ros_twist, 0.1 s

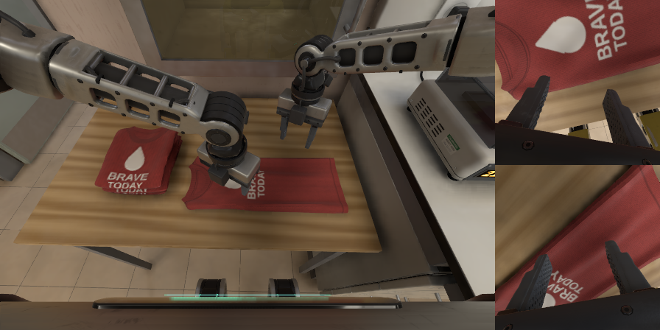R 476 -129 846, -12 0 -99, -49 -87 6, 60. L 341 35 846, 6 0 -100, -51 -86 -3, 60. Base. Head 0 56. Camera 111 0 1261, 56 0 -83, 0 -100 0

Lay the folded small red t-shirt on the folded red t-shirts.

right_twist: {linear: {x: 0.005, y: 0.059, z: -0.005}, angular: {x: 0.07, y: 0.00, z: 0.54}}
right_gripper: {position: 0.060}
left_twist: {linear: {x: -0.050, y: -0.067, z: -0.005}, angular: {x: -0.03, y: -0.08, z: 0.49}}
left_gripper: {position: 0.060}
cmd_vel: {linear: {x: 0.000, y: 0.000}, angular: {z: 0.00}}
head: {pan: 0.00, tilt: 0.00}
